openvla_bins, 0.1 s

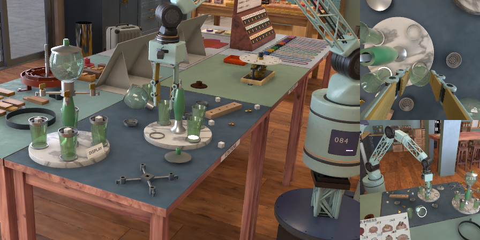R -60 -75 1931, -6 93 35, -90 -20 39, 56. Camera 738, 5 -93 -36

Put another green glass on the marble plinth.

128 130 129 128 128 128 77
